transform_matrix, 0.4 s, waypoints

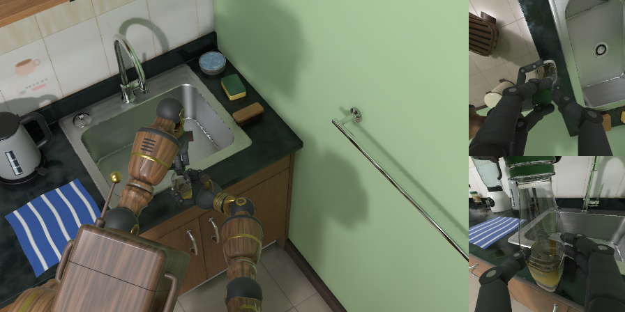R 744 134 258, 35 91 -21, 94 -35 1, 50, tips 0 -36 145, 23 30 146, 0 33 146, -23 33 145. L 743 131 382, 1 0 -100, 94 35 1, 29, tips 0 16 143, 23 -1 144, 0 -30 147, -23 7 142. Camera -313 -319 1884, 59 15 -79, 22 -98 -3
right matrix: 0.064 0.935 0.348 0.744 0.201 -0.354 0.914 0.134 0.978 0.012 -0.210 0.258; gripper: 0.050; thumb: 0.000 -0.036 0.145; index: 0.023 0.030 0.146; middle: 0.000 0.033 0.146; ring: -0.023 0.033 0.145
left matrix: -0.353 0.936 0.006 0.743 0.936 0.353 0.000 0.131 -0.002 0.006 -1.000 0.382; gripper: 0.029; thumb: 0.000 0.016 0.143; index: 0.023 -0.001 0.144; middle: 0.000 -0.030 0.147; ring: -0.023 0.007 0.142

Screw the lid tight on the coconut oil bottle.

right matrix: 0.069 0.941 0.331 0.743 0.195 -0.338 0.921 0.133 0.978 0.001 -0.207 0.260; gripper: 0.036; thumb: 0.000 -0.007 0.137; index: 0.023 0.019 0.144; middle: 0.000 0.019 0.143; ring: -0.023 0.016 0.142
left matrix: -0.174 0.985 0.005 0.743 0.985 0.174 -0.003 0.130 -0.004 0.004 -1.000 0.383; gripper: 0.015; thumb: 0.000 -0.006 0.133; index: 0.023 0.006 0.140; middle: 0.000 0.005 0.133; ring: -0.023 -0.002 0.147
